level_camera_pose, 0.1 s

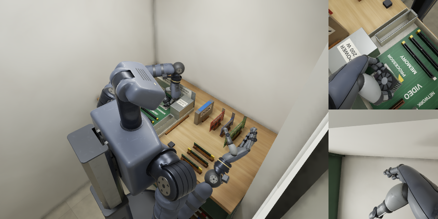R 294 746 593, 1 -68 73, 100 5 3, 96, tips 15 -12 123, 21 106 124, 4 106 125, -13 107 122, -28 104 102. L -8 1009 1060, -56 78 26, -43 -55 72, 48, tips 17 -14 124, 24 -79 125, 7 -74 125, -10 -43 56, -22 -42 51. Base. Camera 1088, -1 72 69, 100 2 0
R573687398501432573600505503096t500500500i500500500m500500500r500500500l500500500 L498752515444578526457445572048t500500500i500500500m500500500r500500500l500500500 B500500500

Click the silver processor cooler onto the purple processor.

R574687399501432573600505503096 L499754514442577527459444572033t501463489i499517497m499516495r500501500
